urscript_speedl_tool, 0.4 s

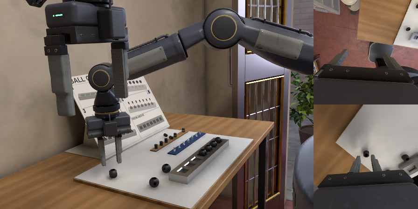R -138 304 776, 0 100 0, 95 0 32, 31. L -87 72 417, 0 100 0, 45 0 89, 110. Camera 369, -1 20 98, 100 5 0

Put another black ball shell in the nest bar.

speedl(in_tool([-0.001, 0.005, 0.036, 0.01, 0.00, 0.11]), a=5) # right
rq_move(184) # right
speedl(in_tool([0.000, 0.000, 0.000, 0.00, 0.00, 0.00]), a=5) # left
rq_move(0) # left
